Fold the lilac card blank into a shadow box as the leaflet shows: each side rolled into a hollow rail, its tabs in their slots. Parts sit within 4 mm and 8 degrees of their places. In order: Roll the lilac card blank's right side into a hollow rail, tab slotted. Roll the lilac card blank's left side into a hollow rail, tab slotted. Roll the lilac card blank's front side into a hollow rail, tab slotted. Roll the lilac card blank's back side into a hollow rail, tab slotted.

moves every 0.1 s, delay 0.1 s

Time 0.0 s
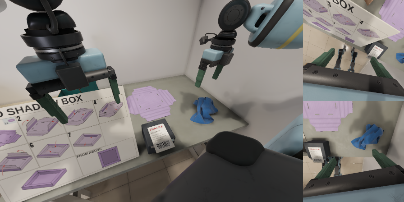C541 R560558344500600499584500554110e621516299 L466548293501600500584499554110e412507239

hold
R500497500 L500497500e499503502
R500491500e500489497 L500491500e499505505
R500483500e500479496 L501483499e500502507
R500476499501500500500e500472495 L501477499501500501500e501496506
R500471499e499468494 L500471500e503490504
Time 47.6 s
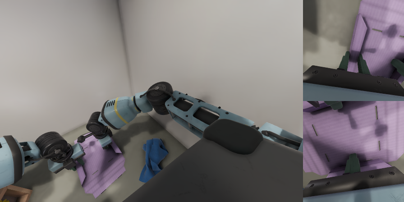C541 R436648315492600494433499575000e510562322 L412645292499600500574501568025e383550233

L497514500
L496515499
hold
hold
L497511499500500499528
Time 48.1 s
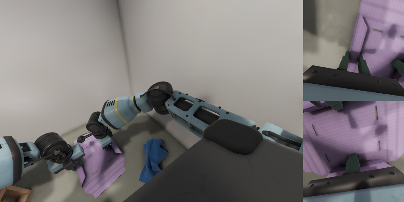C541 R436648315492600494433499574000e510562322 L412645292500600500574500568025e383550233

L497504500
L498491502500500500524
L498477502
L499481500
L498492501
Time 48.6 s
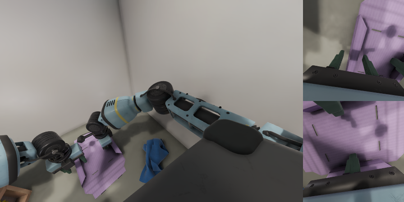C541 R437648315493600494433500575000e511561322 L412640291499600501574500568056e382546230

hold
hold
L499502501
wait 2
L498503501
hold
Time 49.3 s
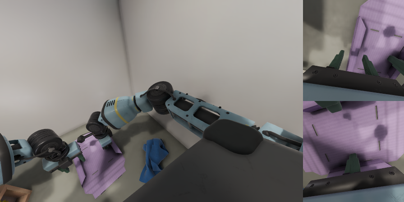C541 R437648315493600494433500575000e511561322 L412639291499600500574500568056e382546230

hold
L499502501
hold
L499503501500500499497
L499509501
L499515502500500500492
L499515502
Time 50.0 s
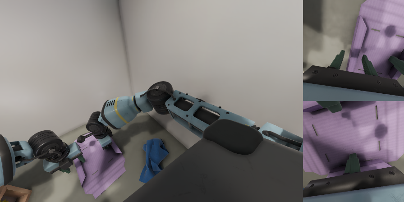C541 R437648315493600494433500574000e511561322 L412642291500600501574500568046e382548231

L498512501499500500487
L498509501
L498507501500500500492
L498505501
L497505500500500500495
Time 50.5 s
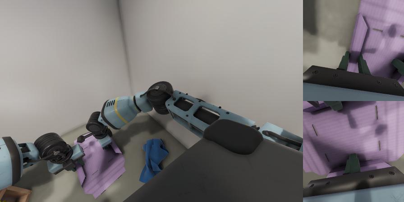C541 R436648315492600494433499574000e510561322 L412645291500600501574500567026e382550232

L497506500
L497507500
hold
L497509499
hold
L497511499
hold
L497512499
L496513499
L496514499
L496514499
L496513499499500499528
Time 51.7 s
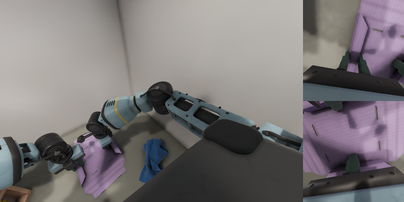C541 R436648315492600494433499574000e510562322 L412645291499600501574500568026e382551232

L497508499
L498497501500500499525
L500483504e499486498
L499477502
L499485501
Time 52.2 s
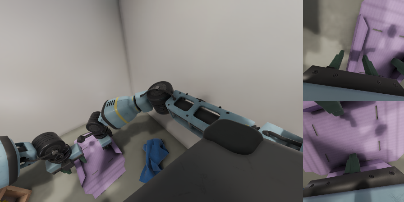C541 R436648315492600494433499574000e510561322 L412640291500600500574500568056e382547231

hold
L499501501
hold
L498502501
L496508500
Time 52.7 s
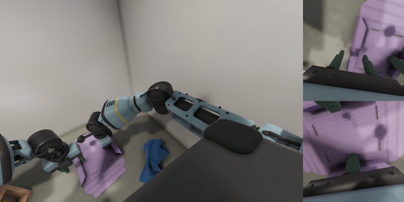C541 R436648315492600494433499574000e511561322 L412639290500600500574500568056e382546230

L495513498
L494512497
L493508496
L493505497
L495503498
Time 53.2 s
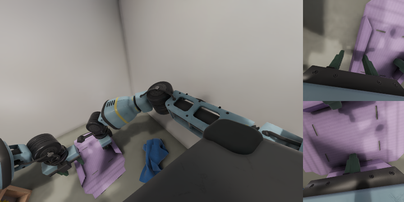C541 R436648315492600494433499574000e511561322 L409643289500600501574500568057e381548229

L495502498
L494502497
hold
hold
hold
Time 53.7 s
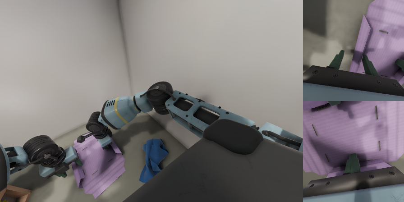C541 R437648315492600494433499575000e511561322 L408643287500600500574500568056e380548228

hold
hold
hold
hold
hold
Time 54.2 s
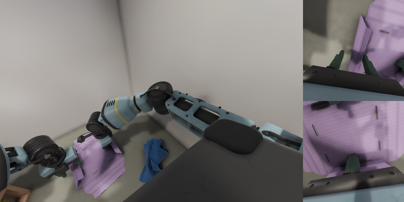C541 R436648315492600494433499574000e511561322 L408643287500600500574500568056e380548228

hold
hold
L501504504
L504507506500500499497
L504509506501500498500
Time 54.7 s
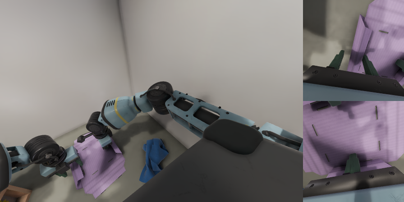C541 R436648315492600494433499574000e511561322 L409644288500600500574500568055e381549229

L503508505502500497495
L502505505502500498500
L502502505503500497500
L502496504506501493500
L500491501509500489500
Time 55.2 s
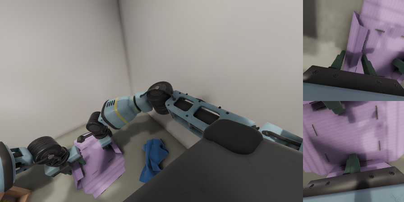C541 R436648315492600494433499574000e510561322 L411645290507600507574490567050e379551226

L501490503509500490500
L503493505506500493497
L505496507503500496500
L504500507501500498495
L501502504501500498500
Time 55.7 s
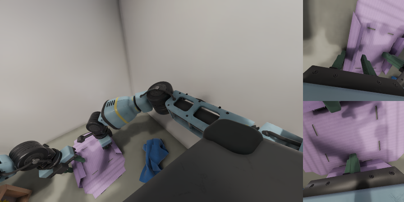C541 R436648315492600494433499574000e511561322 L413641292518597517572475565043e376552220

L498503501501500498492
L496505499497500503500
L497507499492500509496e509492519
L497507500490500511500e512491525
L497507500491500510497e513494524
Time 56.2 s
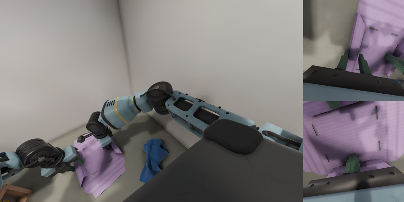C541 R436648315492600494433499574000e510561322 L412643291509599509573487567031e379550226

L497506500492500508500e511497519
L497504501494500506497
L498504502496500504500
L500503503498500502496
L500504503
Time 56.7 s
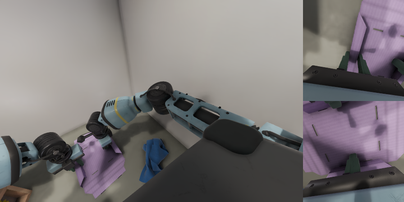C541 R436648315492600494433499574000e511561322 L412644291498600499574502568023e383549233

L501505503
L500506503
L500507503
L500508503
L500508503501501498500
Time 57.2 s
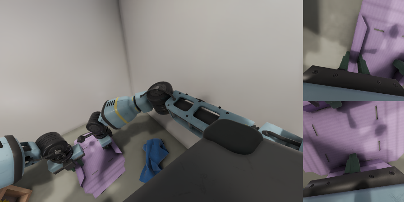C541 R436648315492600494433499574000e510562322 L412645291498600499574502568024e383549233

L500508502
L500508502501500498500
L500508502
L499509502
L499509501
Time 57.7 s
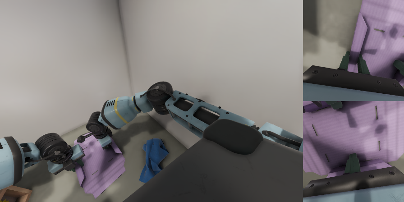C541 R436648315492600494433499574000e510562322 L412646291499600500574501568024e383550233

L499509501
L499509501
L499509500
hold
L499507500500500499530
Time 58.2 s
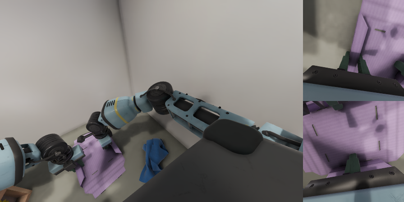C541 R436648315492600494433499574000e510562322 L411647291499600500574501568024e383551233

L499501501
L500493501500501499531
L500483503
L498478502
L498486500
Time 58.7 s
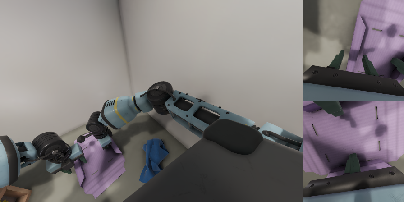C541 R436648315492600494433499574000e511561322 L412641291500600500574500567056e382547231

L499496500
hold
hold
R501505500 L493501498497488497492
R500493498499500500511 L486499495495476495485
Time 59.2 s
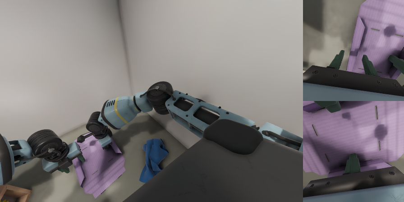C541 R437648315492600494433499574000e511561322 L411639290501600498570500572049e381547229

R498478489500500500500 L480497491494471494500
R498468478502500500522e497473500 L478495490494471494492e494499488
R507477464503500499500e496474499 L481496499494471494500
R516490455503500498511e497481499 L487498513494471494492
R522500453503500498500e497488499 L498502523493472494500
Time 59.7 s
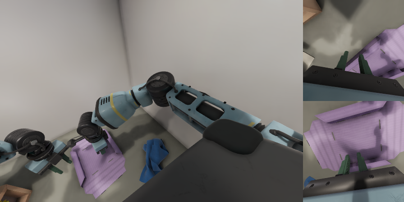C541 R440637300494600498433498574033e511551323 L401637290516598492522505597025e380548226

R524503455503500499511e495490497 L508502528493472494492
R527508455503500498500e494494495 L514504527494472495500
R528511458503500498506e492498493 L518506525494472495493
R524512468e493502494 L520508523494472494500
R518512480501500499500 L522510522494472494491
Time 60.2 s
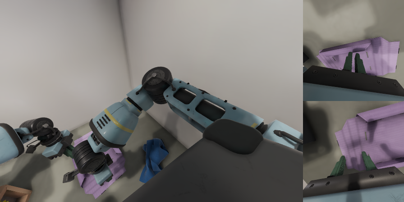C541 R453641279496600504433494574050e507548320 L409639304531595492471518594009e388555238

R509507491 L522510521494472495500
L522510520495473495500
L520510517496481496500
R500501500 L516509514498490498500
L510512508
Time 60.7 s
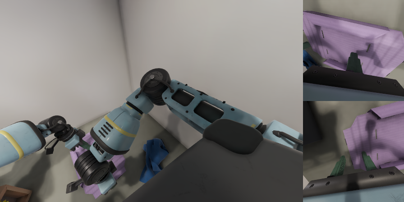C541 R455642276496600504433494574050e507548319 L420643313541591498440529574000e395561244

L504516502500499500500
L501518499
L502517500
L502517499
hold
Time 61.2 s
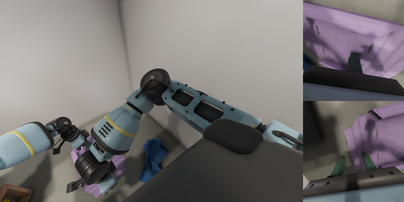C541 R455643277496600504433494574050e506549320 L420647315541591498439529574000e397565247

L502517499
hold
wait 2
R499499502
R498498502
hold
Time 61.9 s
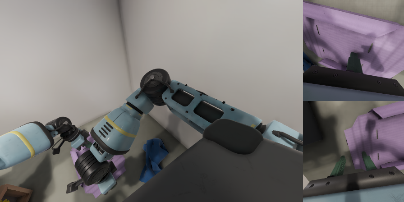C541 R455642276496600504433494574050e506549320 L420647315541591498439529573000e397564247

hold
hold
R497507503
R495513504500499500500
R496516503
R497516502
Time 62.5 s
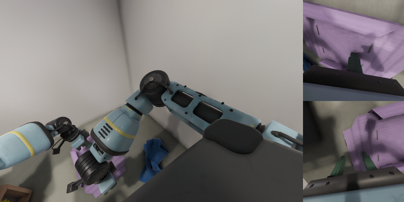C541 R454645277496600504432494573050e505552319 L420647315541591498439529573000e397564247

R495510505
R493504509
R490503512
R489502513
R492502510
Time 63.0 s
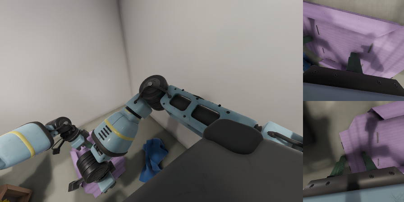C541 R452648279497600503432496573051e505554319 L420647315540591498438529573000e397564247

hold
hold
R495496507
R497492505
R500495502e499491500
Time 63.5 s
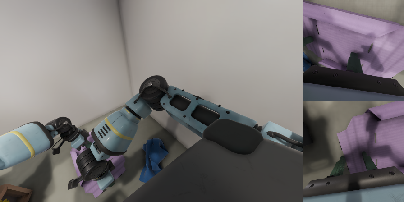C541 R451647279497600503432496573051e505553320 L420647315540591498438529573000e397564247

R502501499
R502506499
R499507502
R496505505
R494501507
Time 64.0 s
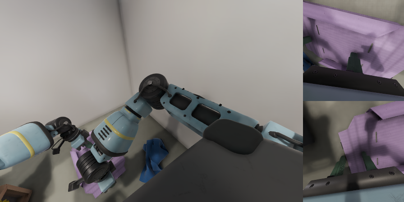C541 R452648278496600504432494573050e505553319 L420647315541591498439529573000e397564246

R495497506
R495493506499500500500
R494492506497500497500
R493494507494500494500
R492496509492500493500
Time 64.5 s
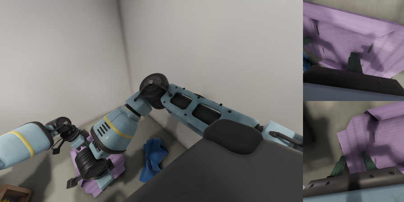C541 R451645279501600500432501573051e505553320 L420647315540591498438529573000e397564247

R491498510492501494500
R490499511494501496500
R489501512497501498500
R488502514501501502500
R488502513504500505500
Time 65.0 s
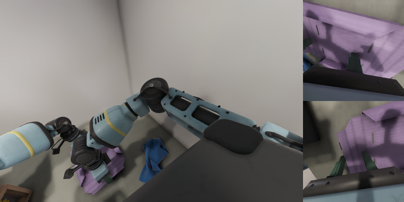C541 R449644282512599488433517572051e505557319 L420647315540591498438528573000e396564247

R490503511506500507500
R492503510508500508500e498489500
R492503510509500508500
R493504510509500508500
R494506508
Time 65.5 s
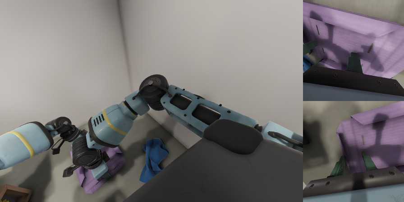C541 R446644285500600500432500573051e505552319 L420646315541591498438529573000e397564246

R496506506502500502500
R500502502
R505497496
R510497491
R511501490
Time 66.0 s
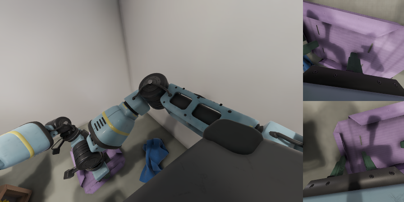C541 R447644284496600503432495573050e505551319 L420646315541591498438529573000e397564246

R507508494
R501512499500500500500
R494509506e497503497
R491504511
R493501509
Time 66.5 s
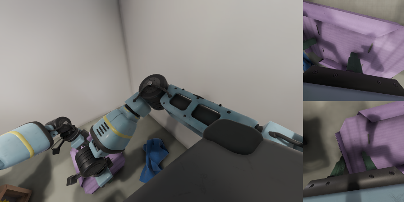C541 R448648283496600504432495573050e505553319 L420647315541591498438529573000e397564246

hold
hold
R496497507499500499500
R495492507497500497500
R494491508
